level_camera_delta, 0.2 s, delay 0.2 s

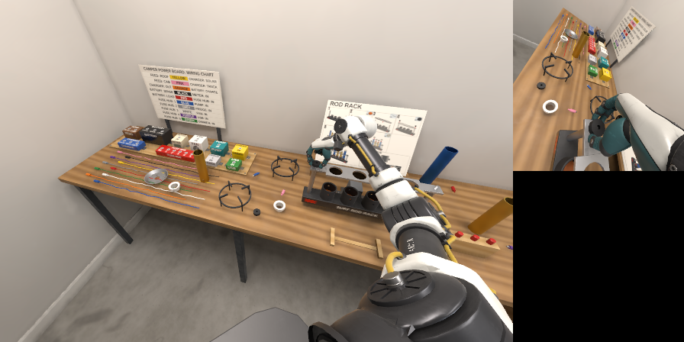R 244 509 608, 0 100 0, -73 1 68, 27, tips 15 27 124, 25 67 126, 6 70 125, -10 40 65, -21 39 59. Base. Head -28 42. Camera 763, 0 67 74, 100 0 0

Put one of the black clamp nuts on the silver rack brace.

R501500500500581500484t501512497i498490497m500493498r500500496l501501496 B500500500
